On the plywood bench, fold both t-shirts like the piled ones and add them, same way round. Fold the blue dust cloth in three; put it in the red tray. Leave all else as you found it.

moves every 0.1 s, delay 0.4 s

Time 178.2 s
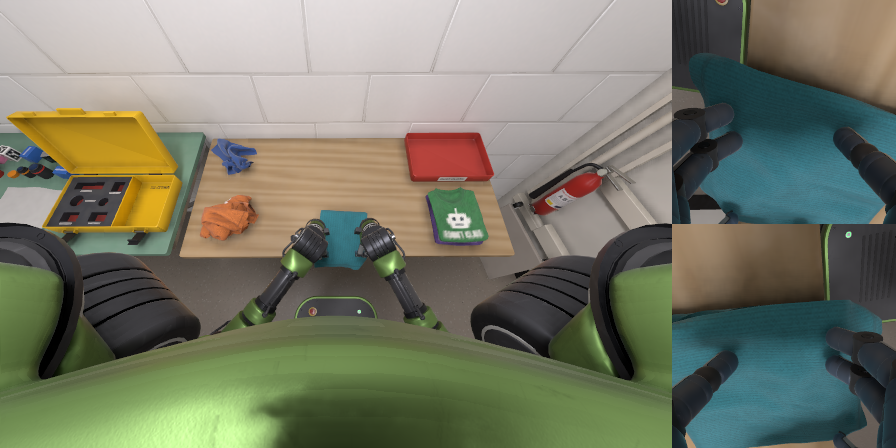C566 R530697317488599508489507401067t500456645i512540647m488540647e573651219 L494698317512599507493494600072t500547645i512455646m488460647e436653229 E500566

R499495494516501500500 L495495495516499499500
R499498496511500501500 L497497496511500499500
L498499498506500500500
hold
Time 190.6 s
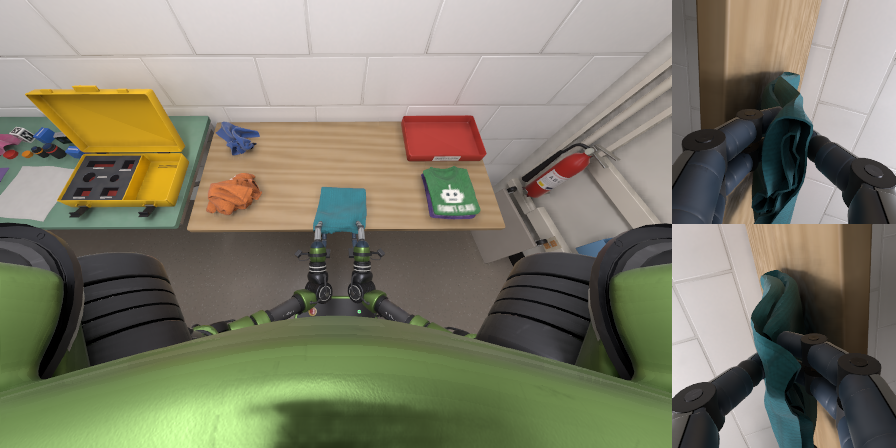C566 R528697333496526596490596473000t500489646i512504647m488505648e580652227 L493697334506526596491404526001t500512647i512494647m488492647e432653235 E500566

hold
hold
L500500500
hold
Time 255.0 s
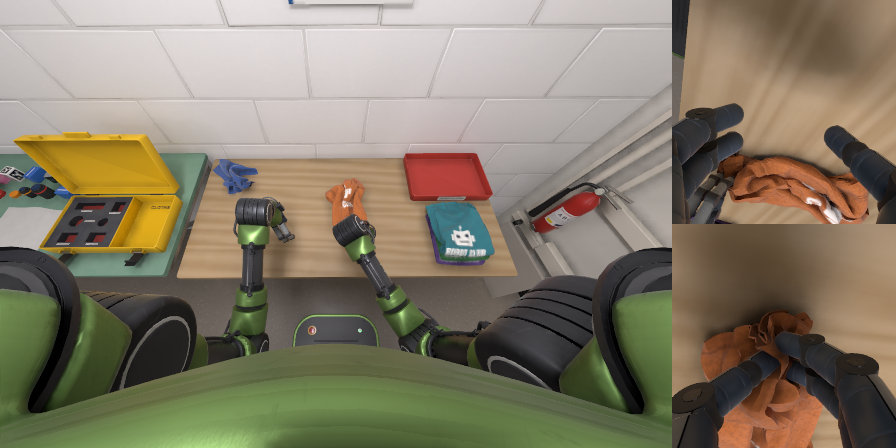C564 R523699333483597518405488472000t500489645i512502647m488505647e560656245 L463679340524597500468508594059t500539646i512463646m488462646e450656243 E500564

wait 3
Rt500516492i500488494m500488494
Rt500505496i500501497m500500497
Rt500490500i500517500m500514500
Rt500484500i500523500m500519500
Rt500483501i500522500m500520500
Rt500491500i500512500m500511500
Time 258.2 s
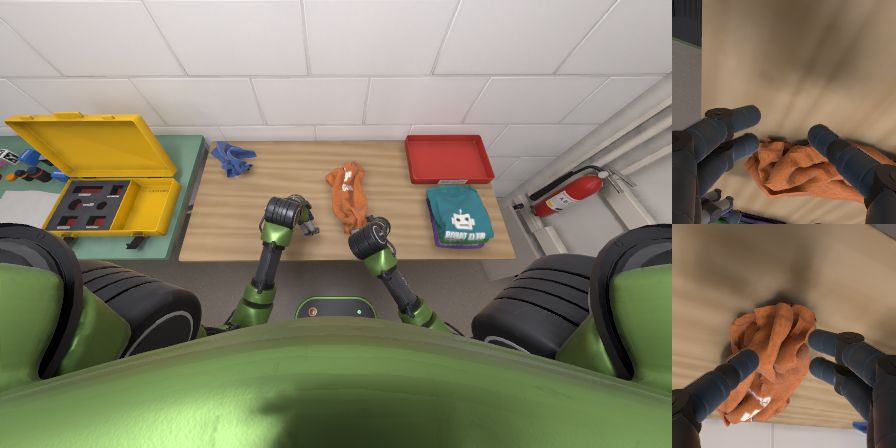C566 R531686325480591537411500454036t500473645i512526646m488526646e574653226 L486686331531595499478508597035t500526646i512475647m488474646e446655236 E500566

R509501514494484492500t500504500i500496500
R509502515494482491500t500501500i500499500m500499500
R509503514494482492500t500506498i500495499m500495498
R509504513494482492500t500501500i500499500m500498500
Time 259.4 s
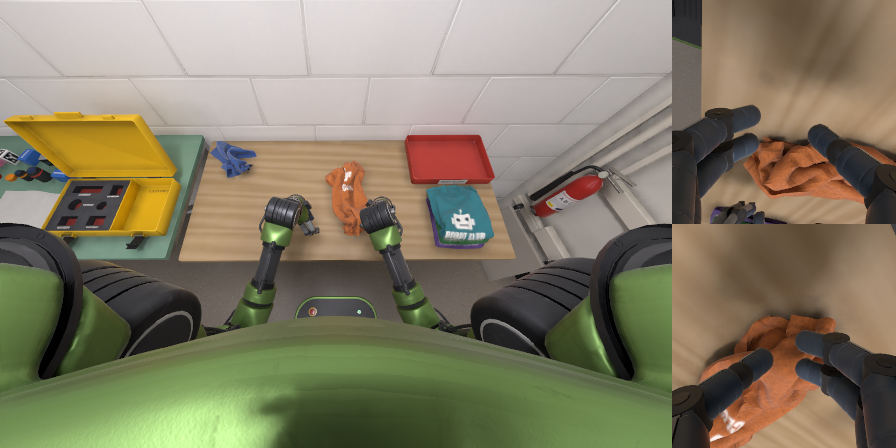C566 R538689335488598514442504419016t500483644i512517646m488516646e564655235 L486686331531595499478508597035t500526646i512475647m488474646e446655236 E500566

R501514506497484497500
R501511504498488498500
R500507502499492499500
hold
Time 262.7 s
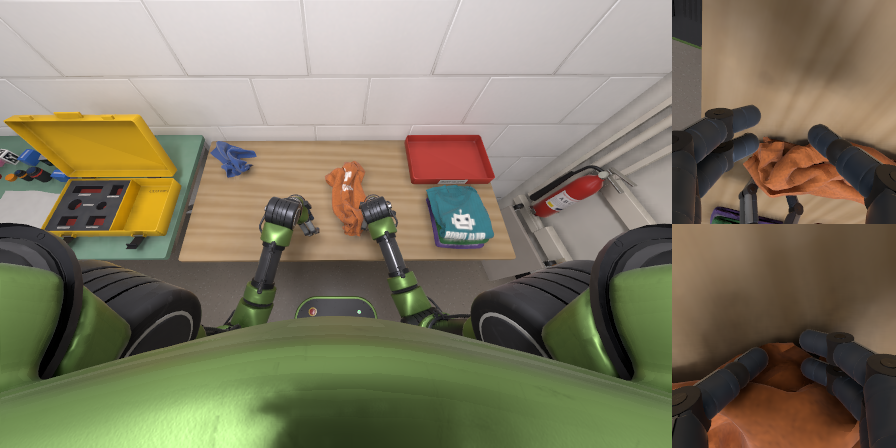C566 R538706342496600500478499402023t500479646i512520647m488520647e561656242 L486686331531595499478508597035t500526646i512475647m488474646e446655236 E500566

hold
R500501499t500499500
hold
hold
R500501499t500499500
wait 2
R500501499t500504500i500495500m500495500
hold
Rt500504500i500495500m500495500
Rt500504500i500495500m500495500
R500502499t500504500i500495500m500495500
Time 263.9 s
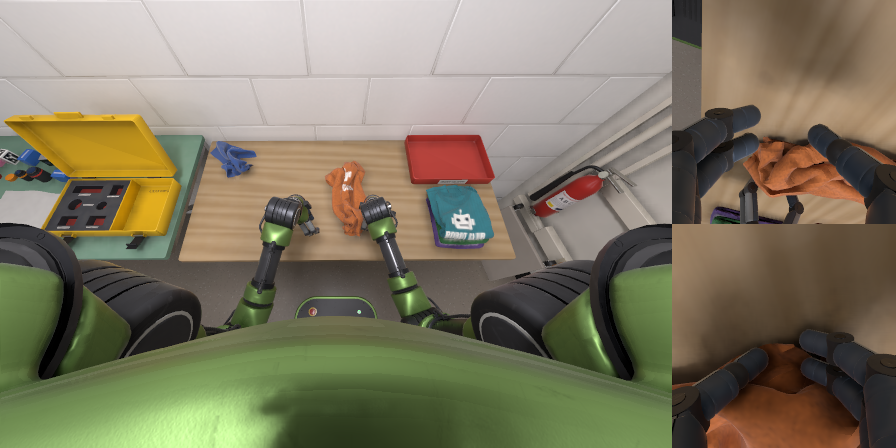C566 R538707342496600500478499402023t500480645i512520647m488520647e561656242 L486686331531595499478508597035t500526646i512475647m488474646e446655236 E500566

Rt500504501i500495500m500495500
Rt500504501i500495500m500495500
R501501498t500504501i500495500m500494500
Rt500505500i500494500m500494500
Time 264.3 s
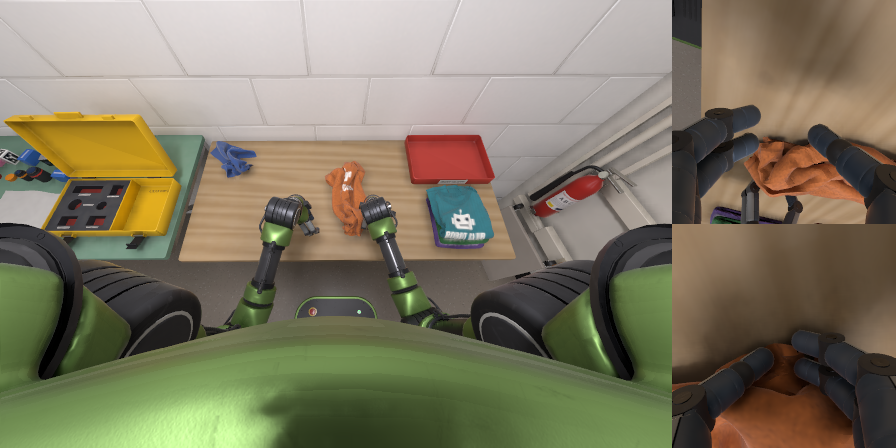C566 R538707342496600500478500402012t500484645i512514647m488514647e561656242 L486686331531595499478508597035t500526646i512475647m488474646e446655236 E500566

Rt500506500i500494500m500494500
R500502498t500506500i500494500m500493500
Rt500504500i500495500m500493499
R500502498t500508496i500494497m500491496
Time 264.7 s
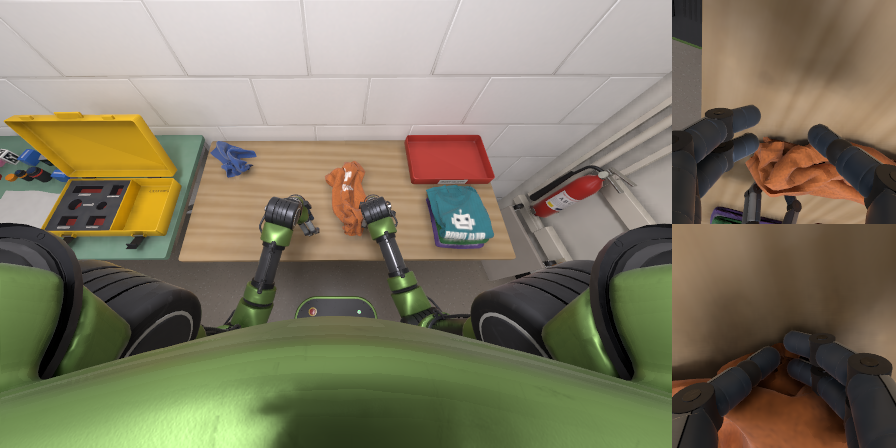C566 R538707342496600501478500402002t500489646i512508647m488508647e561656242 L486686331531595499478508597035t500526646i512475647m488474646e446655236 E500566

Rt500515492i500489494m500486493
Rt500520489i500486492m500482491
R500501499i500488494
Rt500519491
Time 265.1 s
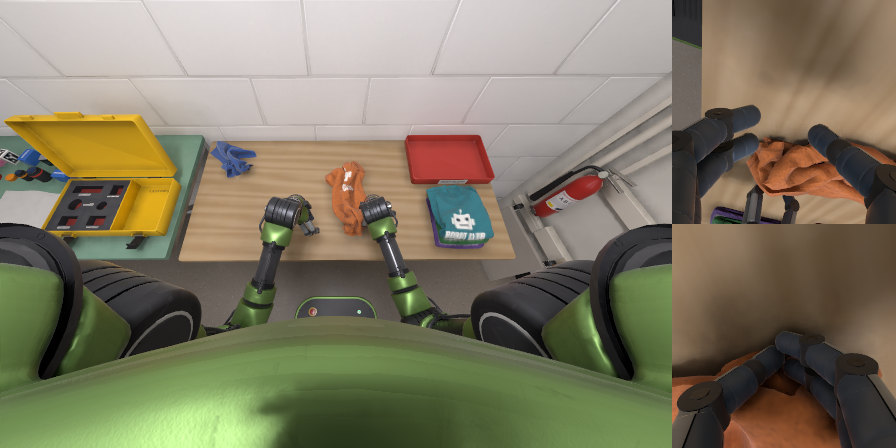C566 R538707342496600501478500402000t500492647i512502647m488506649e561656242 L486686331531595499478508597035t500526646i512475647m488474646e446655236 E500566

hold
hold
R500502498
hold
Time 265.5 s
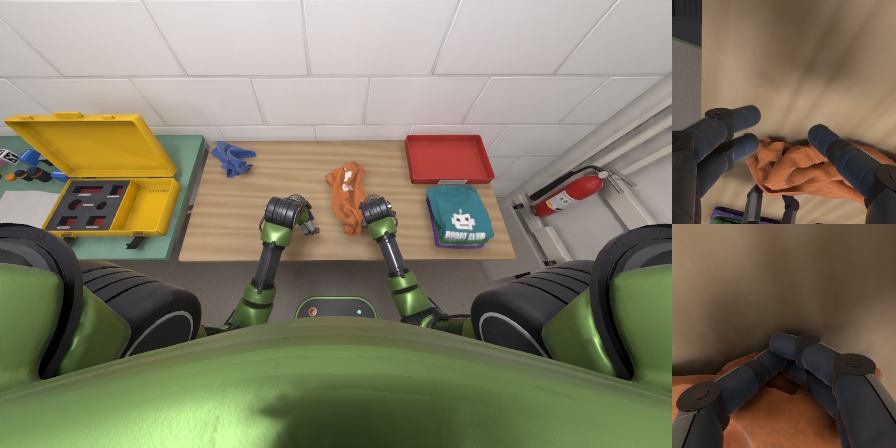C566 R538707342496600500478499402000t500493645i512499645m488505648e561656242 L486686331531595499478508597035t500526646i512475647m488474646e446655236 E500566

hold
hold
hold
R500501499
hold
hold
R500502498
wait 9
R502494498
R504485498
R507473498502501499500
R510464499503501499500
R514461498504502499500
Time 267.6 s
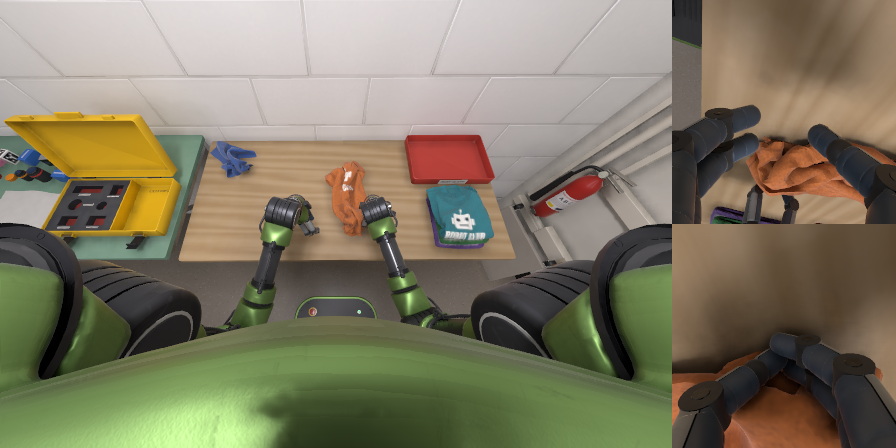C566 R538707342496600500478499402000t500494646i512499645m488506648e561656242 L486686331531595499478508597035t500526646i512475647m488474646e446655236 E500566

R518460499504502500500
R522462499504502499500
R525463499504502499500
R528466499504502499500
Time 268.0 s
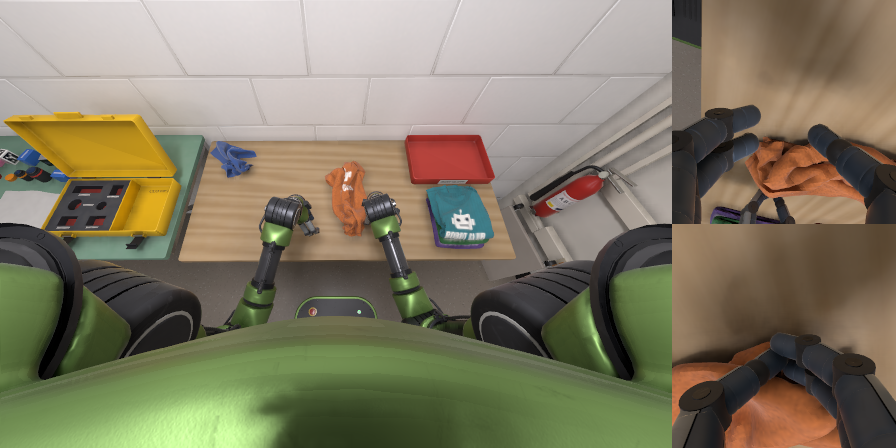C566 R541698341497600502477501403000t500494645i512499646m488506648e562656241 L486686331531595499478508597035t500526646i512475647m488474646e446655236 E500566

R531468500504502499500
R534471500504502498500
R534474500504502498500
R530480500503502498500
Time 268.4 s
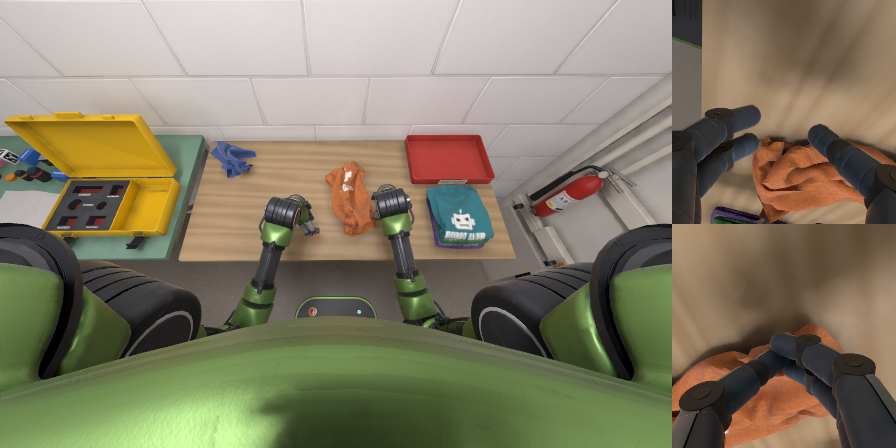C566 R549685341498600508475507404000t500494645i512499646m488506648e562656239 L486686331531595499478508597035t500526646i512475647m488474646e446655236 E500566

R523485500503502499500
R515491500
hold
hold
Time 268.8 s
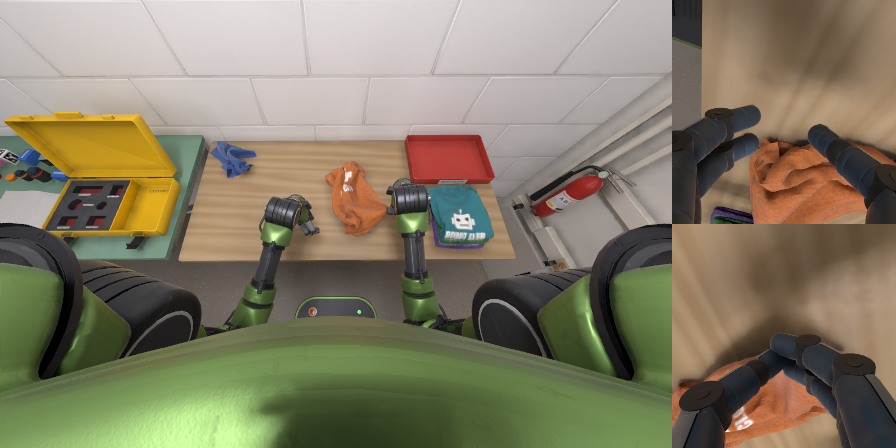C566 R559677342499599512473511404000t500494645i512499646m488506648e561655239 L486686331531595499478508597035t500526646i512475647m488474646e446655236 E500566

hold
hold
hold
hold
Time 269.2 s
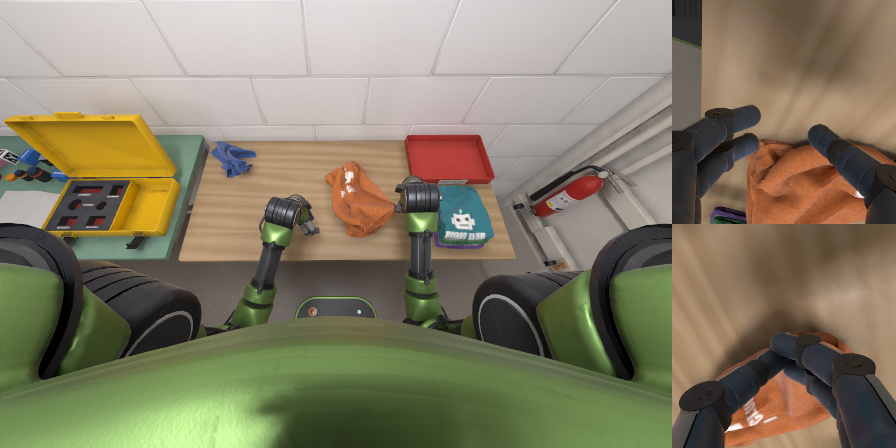C566 R563674342500599513472513405000t500494645i512499646m488506648e561655238 L486686331531595499478508597035t500526646i512475647m488474646e446655236 E500566

hold
hold
hold
hold
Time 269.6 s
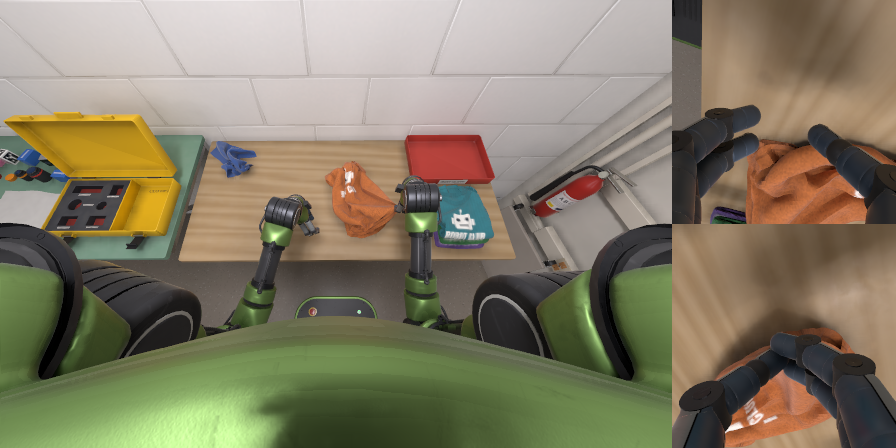C566 R564674342500599513472513405000t500495645i512499646m488506648e561655238 L486686331531595499478508597035t500526646i512475647m488474646e446655236 E500566

hold
hold
hold
hold
hold
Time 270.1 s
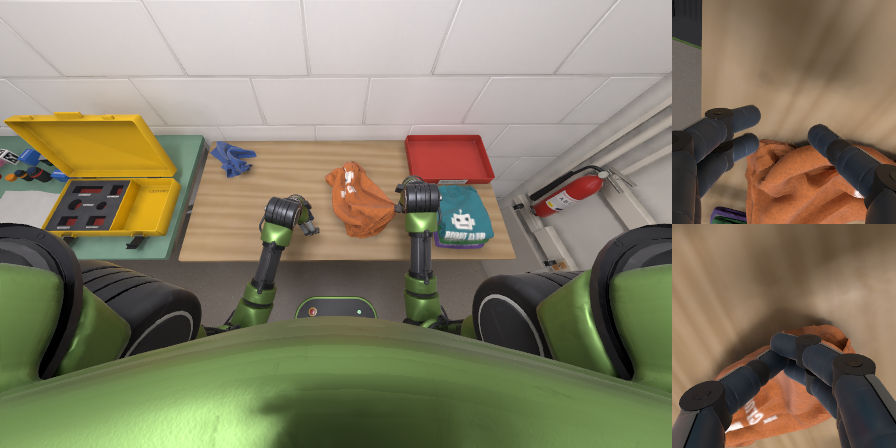C566 R564674342500599513472513405000t500495645i512499646m488506648e561655239 L486686331531595499478508597035t500526646i512475647m488474646e446655236 E500566

hold
hold
hold
hold
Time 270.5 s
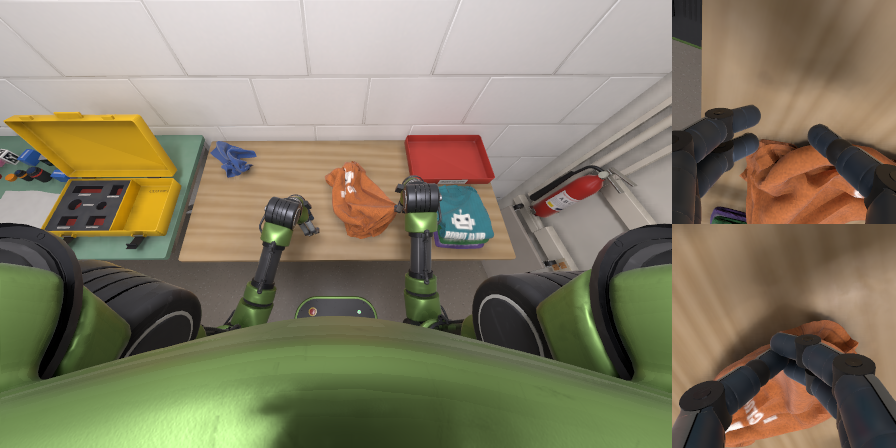C566 R564674342500599513472513405000t500495645i512499646m488506648e561655238 L486686331531595499478508597035t500526646i512475647m488474646e446655236 E500566

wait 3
Rt500517491
hold
R499498499
R499490501501500500500 L496494500501499499500
R497479504503500501500 L492488502501499498500
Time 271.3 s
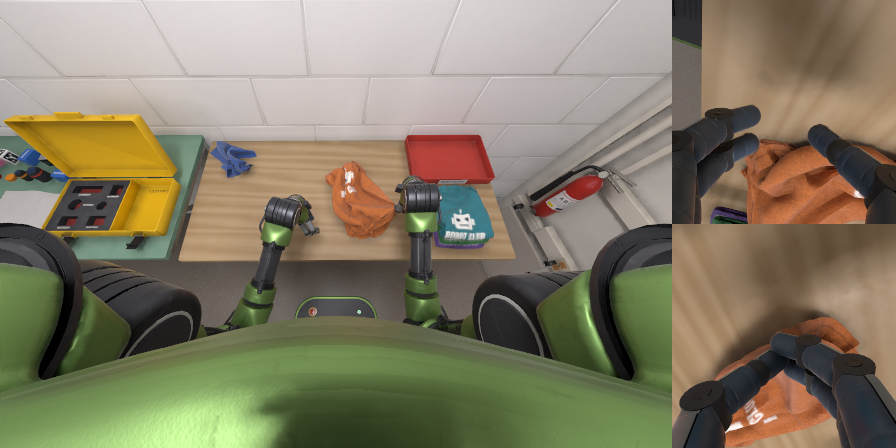C566 R564674342500599513472513405000t500495645i512499646m488506648e561655238 L486686331531595499478508597035t500526646i512475647m488474646e446655236 E500566

R496464507505500501500 L486480504502499497500
R494453509506500502500 L482474506503499496500
R493445511507500502500 L479471507503498495500
R492443512508501502500 L479470508503498494500
R491442513508501502500 L480470508503498494500
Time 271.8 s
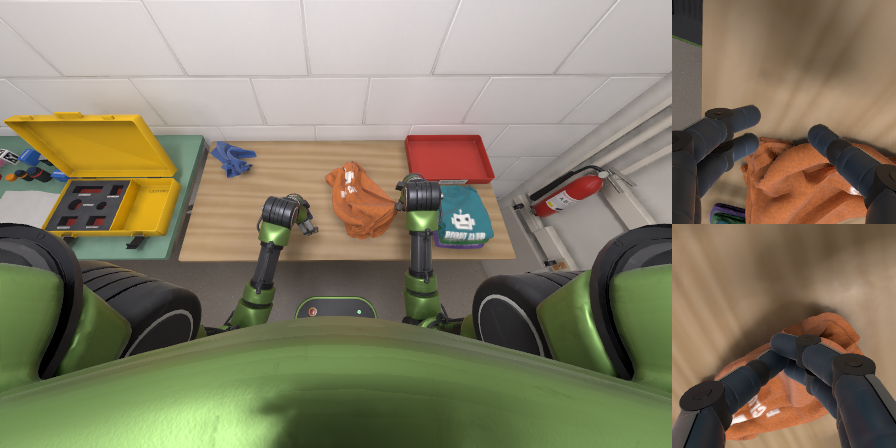C566 R563669343500599516471515405000t500495645i512499646m488506648e560656241 L484683332532595500477507597035t500527646i512475647m488474646e447655236 E500566

R491442513508501503500 L481471508503499494500
R490442513508500503500 L483472508504499494500
R490442512508500503500 L485473509504499494500
R490442512508500503500 L487474509503498494500
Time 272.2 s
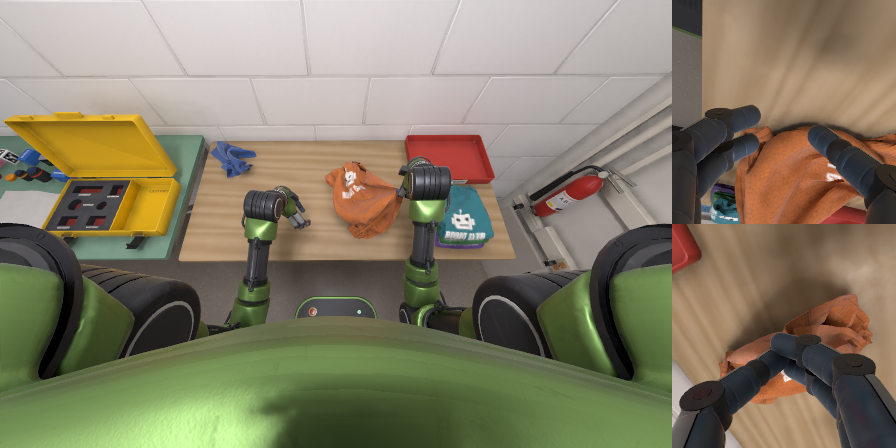C566 R560650347498597525470523407000t500495645i512499646m488506648e560655251 L477673335538592504476506597035t500527646i512475647m488474646e449655237 E500566

R490442512508500503500 L489476509503498494500
R489442513509500503500 L490477510503498494500
R489442513509500502500 L491478510503499493500
R489442513509500503500 L492478511503499493500
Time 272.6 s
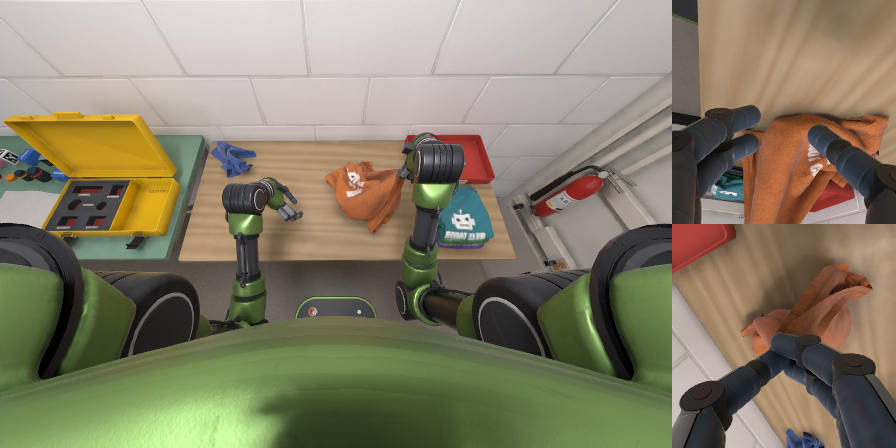C566 R557631352495594533469530410000t500495645i512499646m488506649e559653266 L472664338545589508475504597035t500527646i512475647m488474646e450656241 E500566

R488442513509500503500 L492478511503499493500
R488443513509500503500 L493479511503498493500
R487443513509500503500 L494480511503499492500
R487444513509500503500 L494481511504499492500
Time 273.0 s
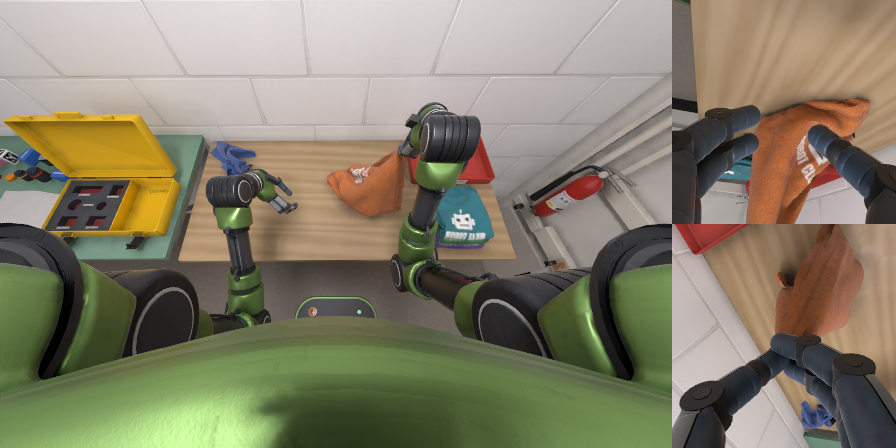C566 R554612357492590543468538413000t500495645i512499646m488506649e556647283 L469657342551585512473503596035t500527646i512475647m488474646e450656246 E500566

R486443513509501503500 L494482512504499492500
R486443514509501503500 L495482512504499492500
R485444514509500503500i500488494m500487493 L495483513503499492500
R485444514509500503500 L496484513503499492500
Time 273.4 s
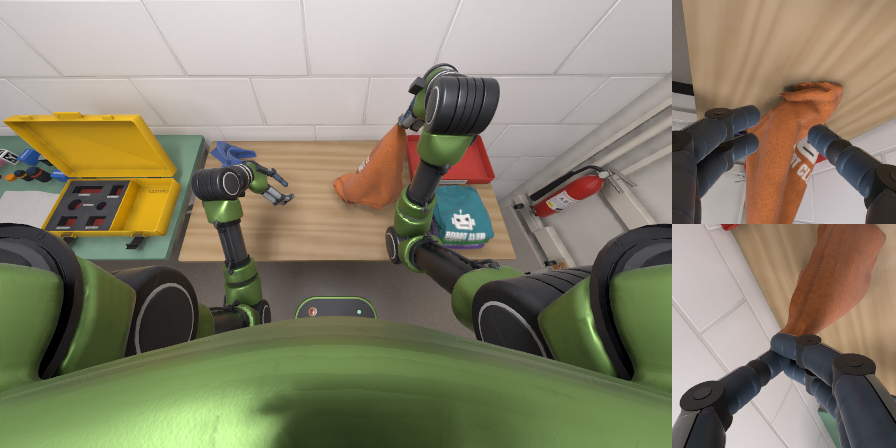C566 R550596362490586550467545417000t500496645i512499646m488506648e554641295 L468651346557581515472502596035t500527646i512475647m488474646e450656250 E500566

R485446513510500503500 L497486513503499492500
R488453511509500503500t500498501i500504501m500503500 L498488511503499493500
R490463508507500502500 L499491508502499494500
R495477504 L500494505
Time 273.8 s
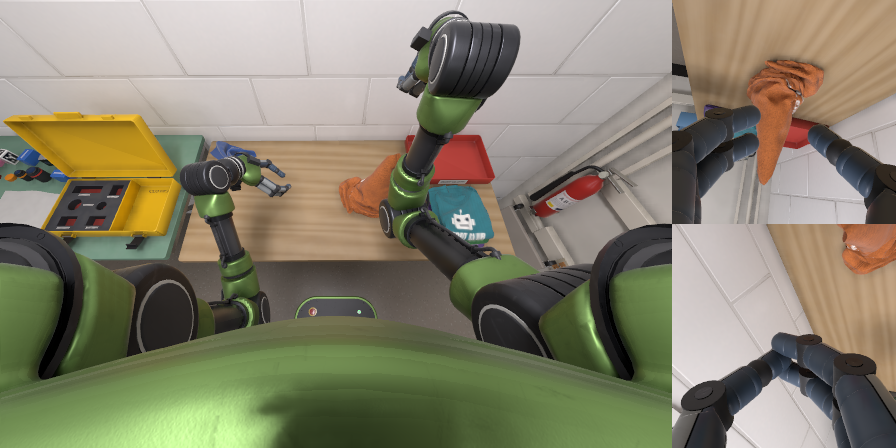C566 R545575368487579560465553423000t500497645i512500646m488501647e547626312 L466645351565574519471501596035t500527646i512475647m488474646e448655256 E500566

R498488501502500501500t500503499i500499499m500498499
R500496500 L501498500
Rt500501500i500500499m500499500
Rm500499499
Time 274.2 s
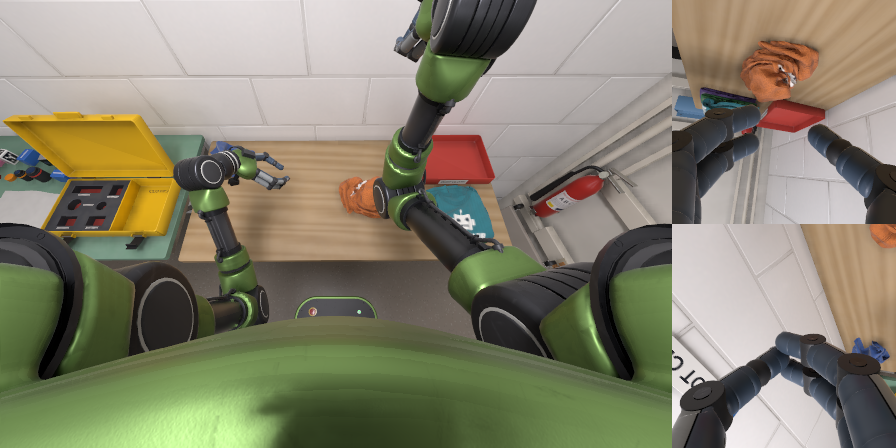C566 R541563371486574566464558427000t500495645i512503647m488504647e544618318 L466641354570569521470501595035t500527646i512475647m488474646e448655258 E500566

Ri500500501m500499499
Ri500499500
Ri500499500
E500492
E500472
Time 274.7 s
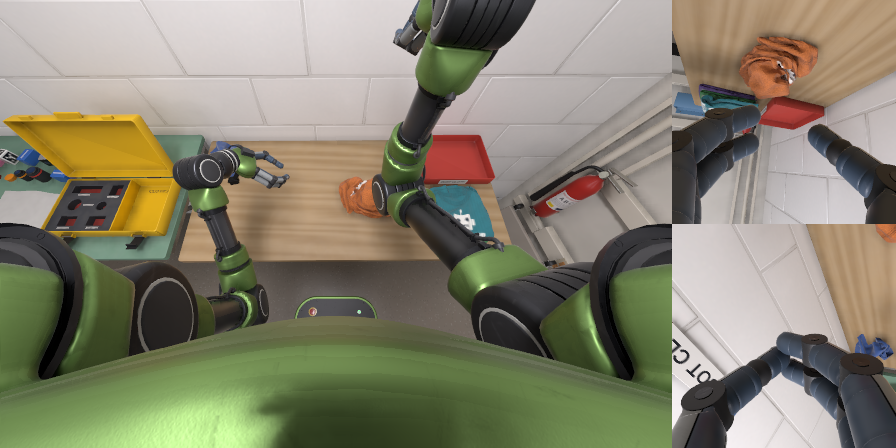C566 R541561372485573566463558428000t500496645i512504647m488504647e543616319 L466641354570568521470501595035t500527646i512475647m488474646e447655259 E500566

E500450
E500442
E500455
hold
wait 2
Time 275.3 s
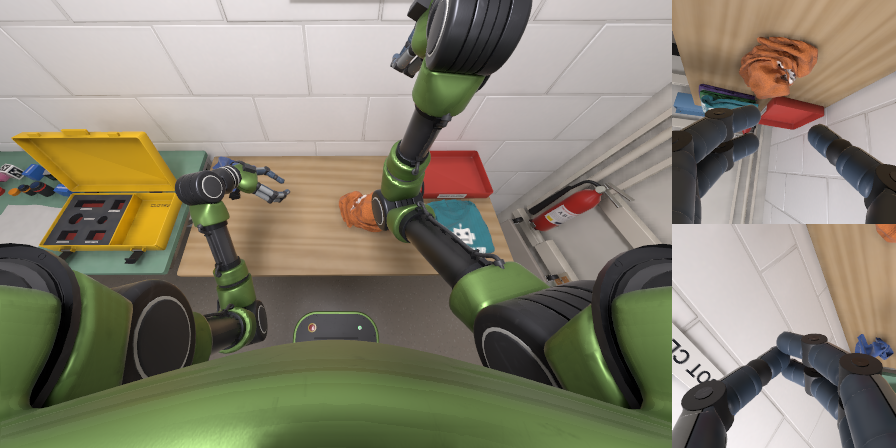C561 R541562370485573566463558428000t500496645i512504647m488504647e543618318 L465642353570568521470501595035t500527646i512475647m488474646e447656257 E500561

hold
Rt500499500i500501500
hold
Ri500500499
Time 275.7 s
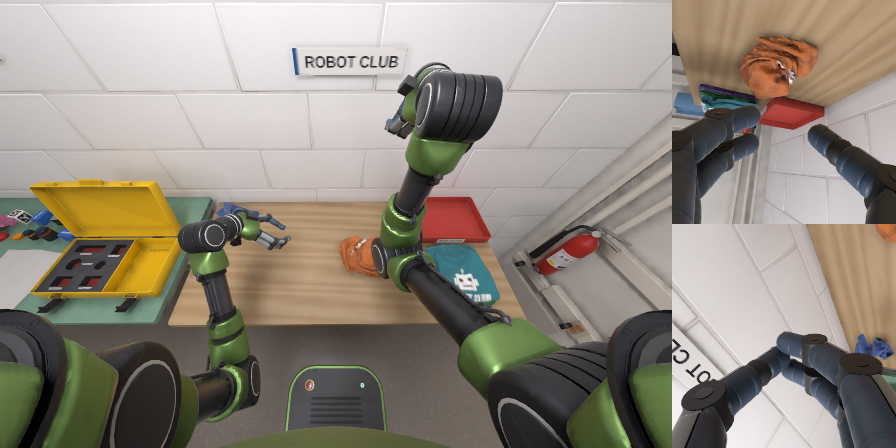C552 R541565368485573566464558427000t500496645i512504647m488504647e543620316 L465645351570568521470501595035t500527646i512475647m488474646e447659255 E500552

Rt500501499i500499499
Rt500502499m500498499
Ri500498500
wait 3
Ri500499500
hold
hold
Rt500501500
hold
Ri500500499
Rt500500499m500499500
hold
Rt500501499i500499500m500498499
Rt500503500i500498500m500497499
R502504497t500501500i500499500m500500499
R506514496498500500500t500491501i500510501m500510501
R511528494496501499500t500478501i500522501m500522501
R516542492494501499500t500478500i500520500m500524500
R519552491493502499500t500481500i500519500m500518500
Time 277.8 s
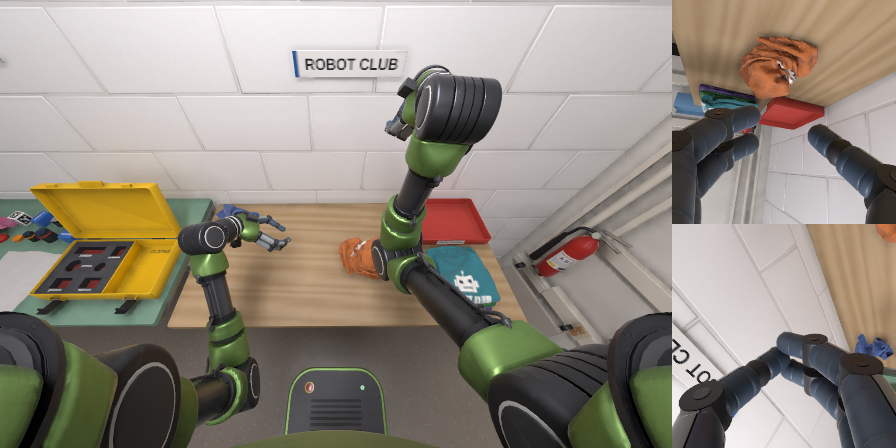C552 R541565368485573566464558427000t500496645i512504646m488504647e543620316 L465645351570568521470501595035t500527646i512475647m488474646e447659255 E500552

R521557490492502499500m500510499
R521558490491502498500t500495500
R521559489491502498500
R521559490491502498500
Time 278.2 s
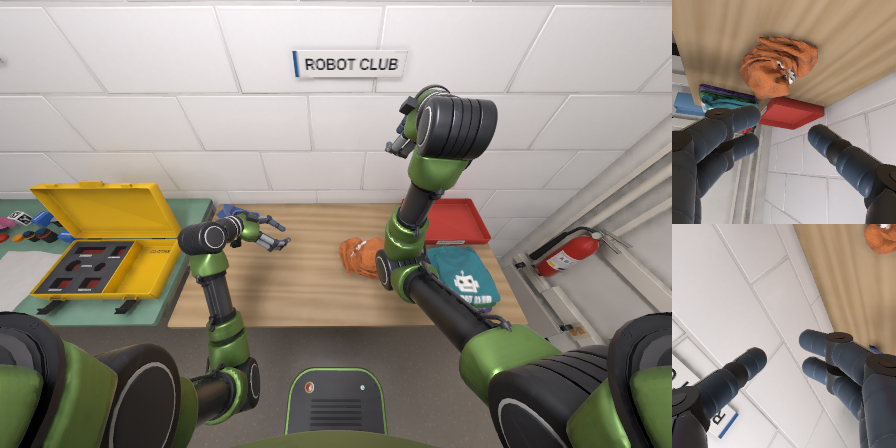C552 R545577366486577562463554425034t500473646i512524647m488526647e548630309 L465645351570568521470501595035t500527646i512475647m488474646e447659255 E500552

R522560490492502498500
R521560490492502498500
R521560489492502498500
R521559489491502498500
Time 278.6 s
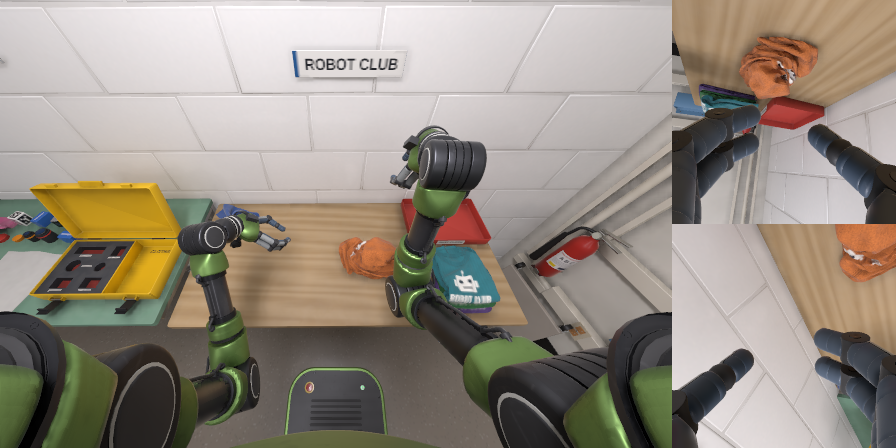C552 R551595363489582556462548421045t500469646i512530647m488530646e552639300 L465645351570568521470501595035t500527646i512475647m488474646e447659255 E500552

R521559490491502498500
R521559490491502498500
R521560490492502498500
R521560490492502498500
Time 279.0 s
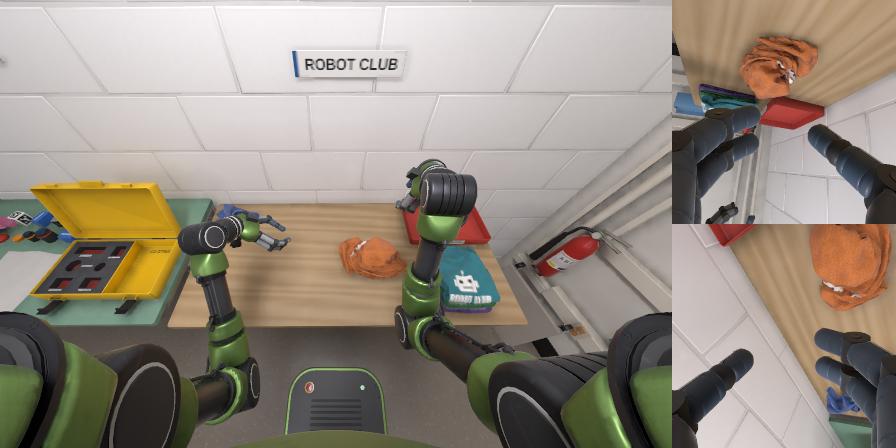C552 R558615360492587548462541418045t500468646i512530647m488531646e557650284 L465645351570568521470501595035t500527646i512475647m488474646e447659255 E500552

R521560490492502498500
R521559490492502498500
R521559489492502498500
R521559490492502498500
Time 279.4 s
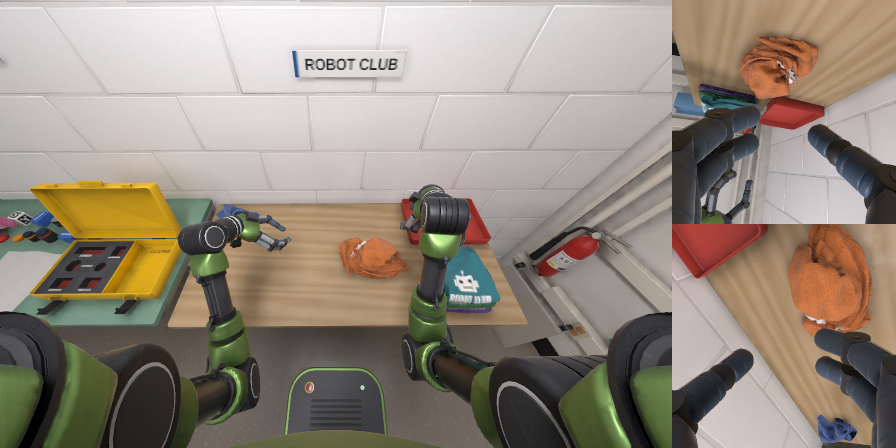C552 R565637357495592538460533414045t500468646i512530647m488531646e561657264 L465645351570568521470501595035t500527646i512475647m488474646e447659255 E500552

R521560490492502498500
R519555491493502498500
R515545492494502498500
R511531494496502498500
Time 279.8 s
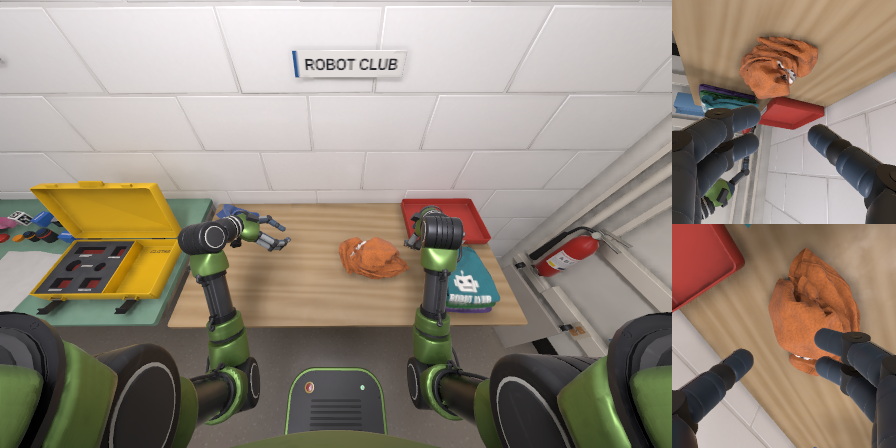C552 R572657353497596529459525412045t500468646i512530647m488531646e561659253 L465645351570568521470501595035t500527646i512475647m488474646e447659255 E500552

R506517496
hold
hold
hold
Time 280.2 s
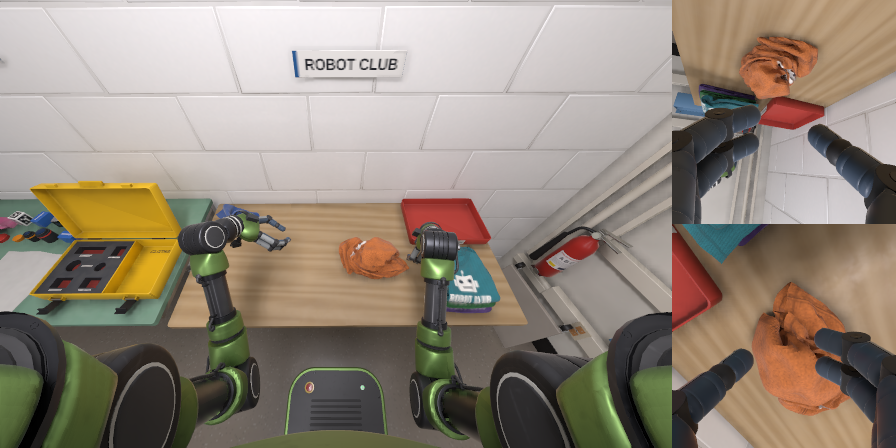C552 R577672351499598522458520412045t500468646i512530647m488531646e561660247 L465645351570568521470501595035t500527646i512475647m488474646e447659255 E500552

R499503499499502500500t500501500i500499500 L508505500500500503500t500503500i500497500m500497500
R498507499498504501500t500504499i500496499m500497500 L517511501500500507500t500504500i500496500
R497512500497508502500t500501500i500499500m500500501 L529519502500499513500t500503500i500497500
R497516501496510502500m500499500 L537525503500499517500
R496518501496512502500 L543528504500499519500m500499500
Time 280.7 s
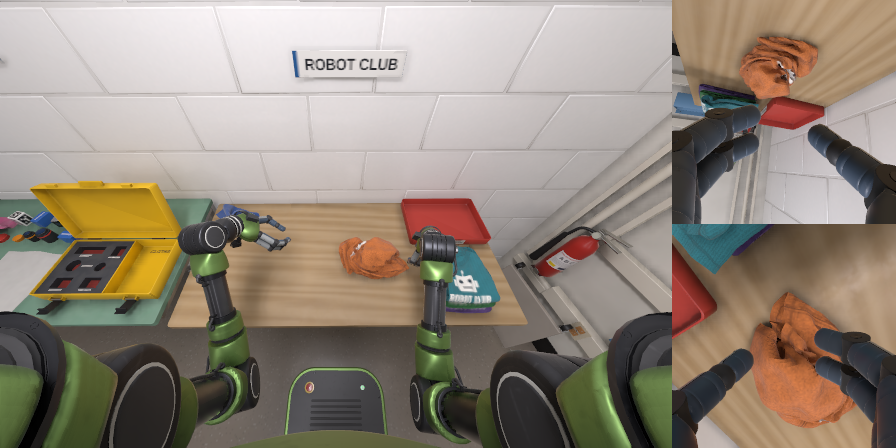C552 R578675351500598521457519412045t500468646i512530647m488531646e561660245 L465645351570568521470501595035t500527646i512475647m488474646e447659255 E500552

R496519501496512502500 L545530504499499520500
R495519501496512502500 L545530505499499521500
R495520501495512502500 L545531505500499521500
R495519501495513501500 L545531505500500520500
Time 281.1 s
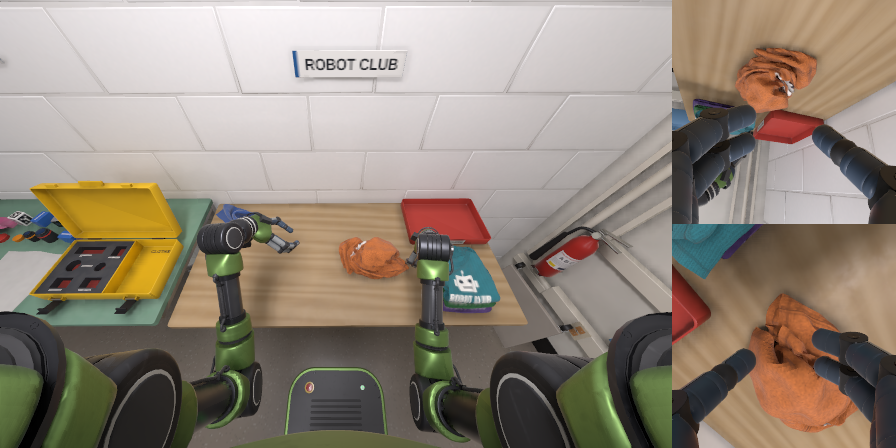C552 R578679351500598518451516414042t500470645i512529647m488530647e561660246 L473651352562576522469498595041t500530646i512471647m488472646e449659253 E500552

R495519501495513501500 L545531504500500520500
R495519501496513501500 L545530505499500520500
R495519501496512501500 L544530504499499520500
R496516501496510501500 L537525504499499517500
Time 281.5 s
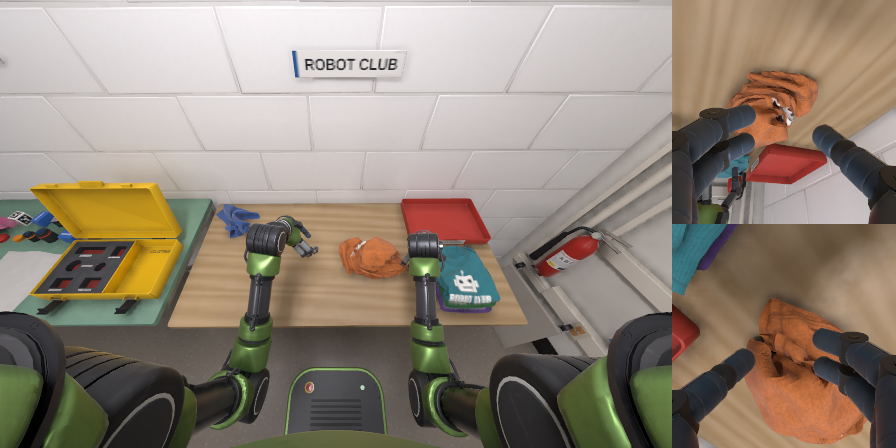C552 R576685351500599513439510421042t500470646i512529647m488529647e561660249 L487661354542588522470491595042t500530646i512471647m488471646e452659254 E500552

R497512501497508500500 L528519502500499513500
L516511501500500507500
hold
hold
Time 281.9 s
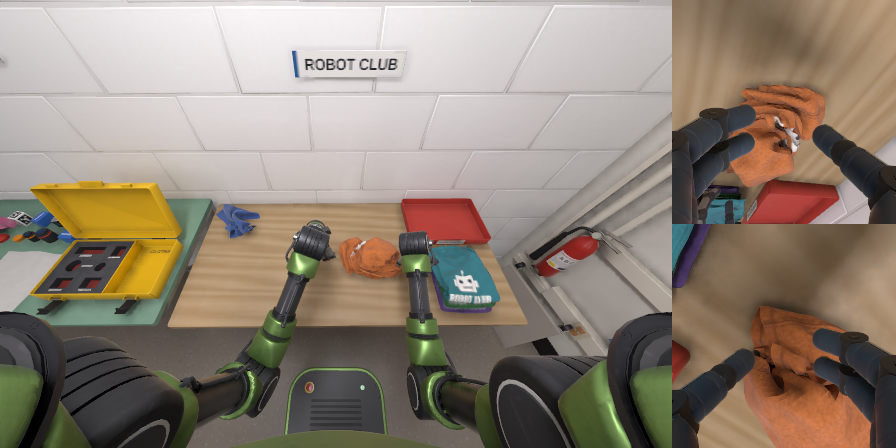C552 R574693352500600507427505432042t500470646i512529647m488529647e560659252 L503673355518596521472484595042t500530646i512471647m488471646e460658259 E500552

hold
L500499499
hold
L501501500499498500500
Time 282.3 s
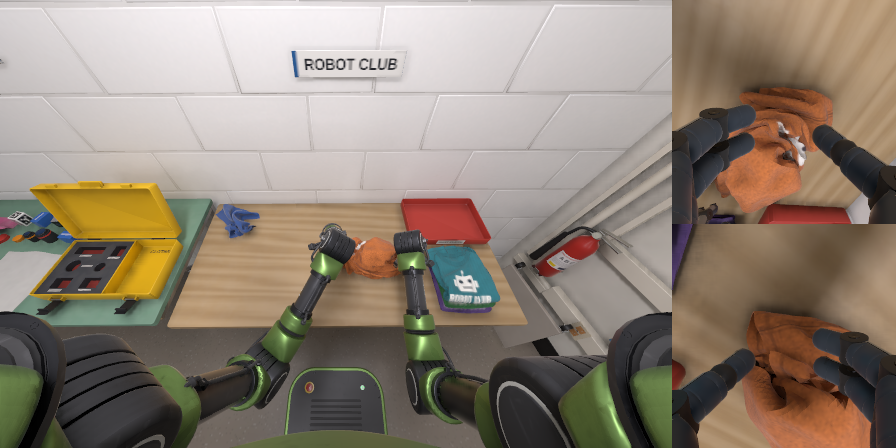C552 R574695352500600505423503436042t500470646i512529647m488529647e560659253 L508677356509597521474482595042t500530646i512471647m488471646e462657261 E500552

R499500499500500501500 L502505501498495500500
R499501500 L504509502496490499500
R499502500499500502500 L505514503494485499500
R499503501 L506518504493481498500
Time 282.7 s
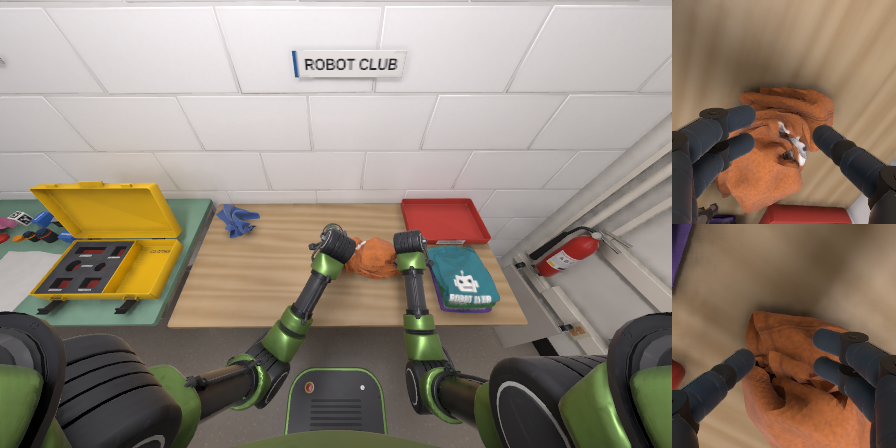C552 R574695352500600505423503436042t500470646i512529647m488529647e560659254 L508677356509597521474482595042t500530646i512471647m488471646e462657261 E500552

R499505501499500502500 L507523505492479499500
R499508501499500502500 L507526505492479499500
R499511500499500502500 L507530505492480499500
R500514500499500502500 L505533504492482499500
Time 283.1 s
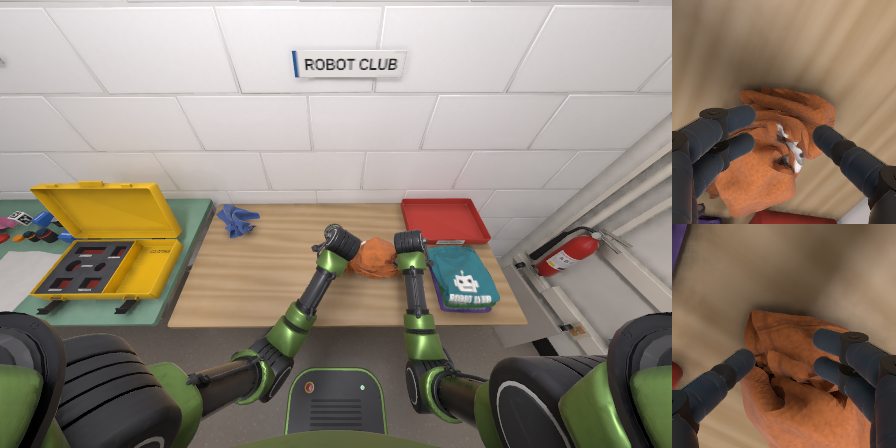C552 R574696352499600505423502436042t500470646i512529647m488529647e560659254 L510681357508598517462487592042t500530646i512471647m488471646e464657264 E500552

R500516500498500502500 L504535503492484500500
R500518500498500502500 L503536502493488500500
R499521500498500502500 L502537500494491500500
R499521499499500502500 L501534500496495500500
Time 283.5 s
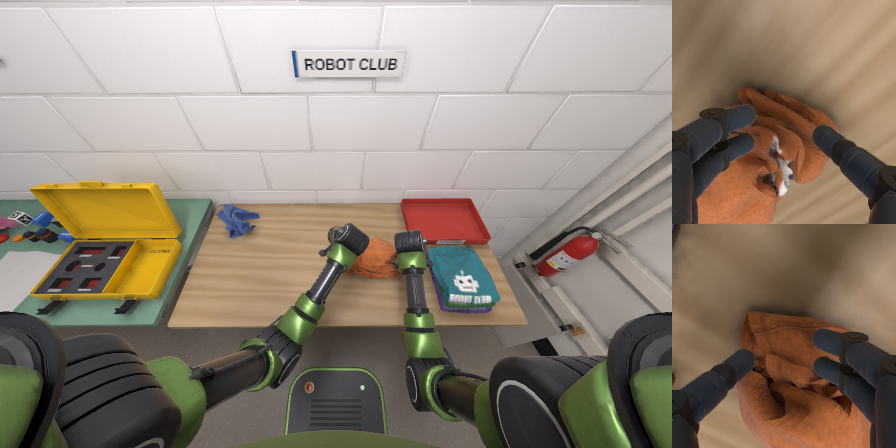C552 R573699353497600503423499436042t500470646i512529647m488529647e560659255 L512690359506599509442496581042t500530646i512471647m488471646e469654270 E500552

R499519499499500502500 L500528499497497500500
R499513499 L499518499
R500507499 L499509499
hold
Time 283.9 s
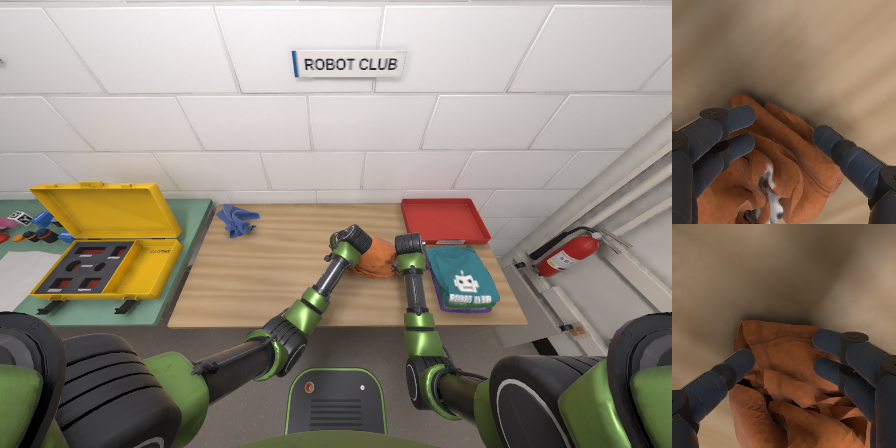C552 R573705353494600501423496436042t500470646i512529647m488529647e560659255 L513702359505600502431502573042t500530646i512471647m488471646e472652275 E500552

hold
hold
R499499499
hold
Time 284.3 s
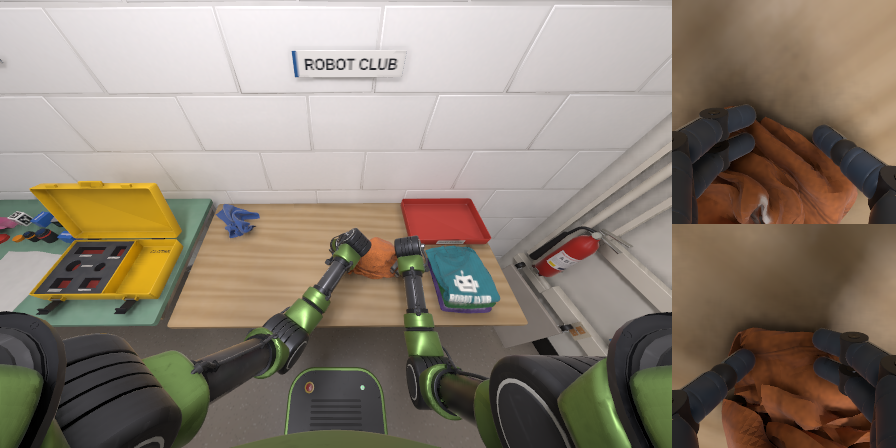C552 R573710353493600500423494436042t500470646i512529647m488529647e561659255 L513708359505600500430503571042t500530646i512471647m488471646e473651276 E500552

hold
R498499499
hold
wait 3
R499500499 L500501499
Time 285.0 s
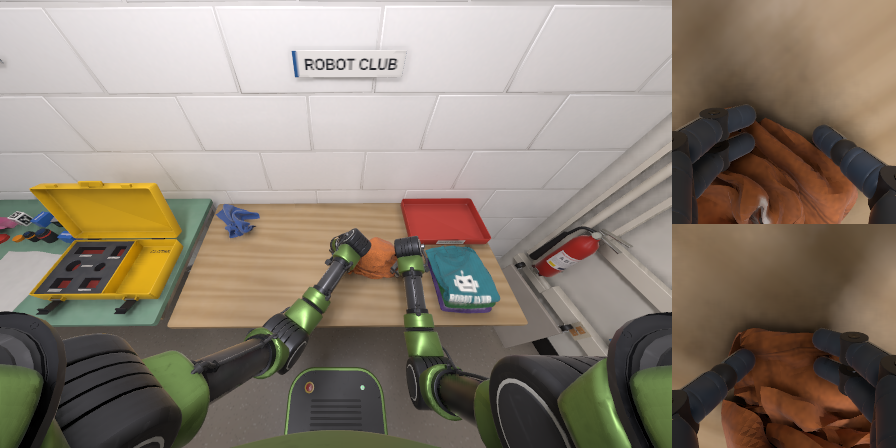C552 R573710353493600500423494436042t500470646i512529647m488529647e561659255 L513709359505600500430503571042t500530646i512471647m488471646e473651276 E500552

R499501499 L500502499
R499502499 L500503499
L500503499
R499502499 L499503499
L499503499
L499503499
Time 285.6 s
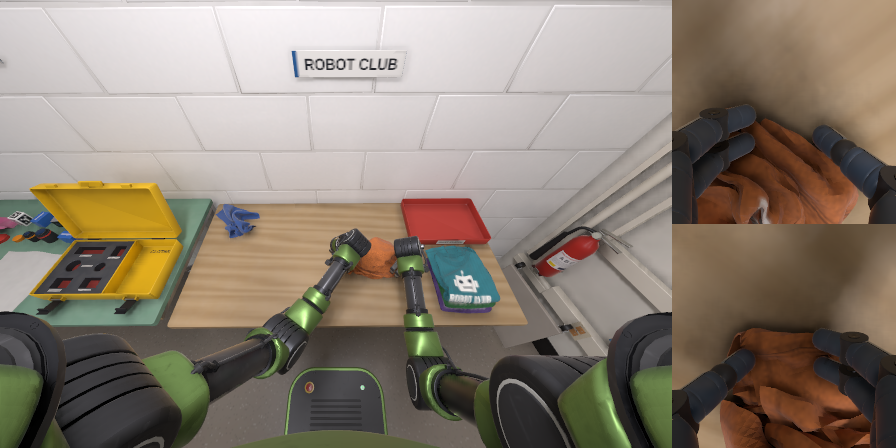C552 R573710353493600500423494436042t500470646i512529647m488529647e560659255 L513709359505600500430503571042t500530646i512471647m488471646e473651276 E500552

R500500500 L500503499
hold
hold
R499500499
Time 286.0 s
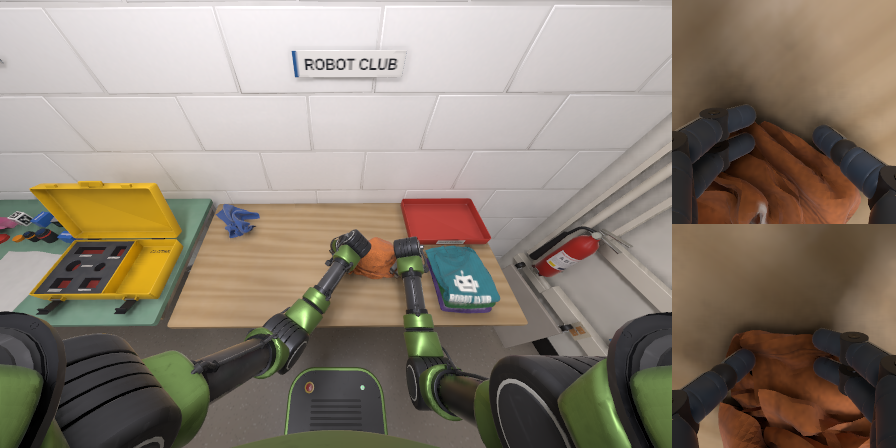C552 R573711353493600500423495436042t500470646i512529647m488529647e560659255 L513710359505600500430503571042t500530646i512471647m488471646e473651276 E500552

Lm500499501
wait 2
L499501499
R500501499
L499502499m500498501
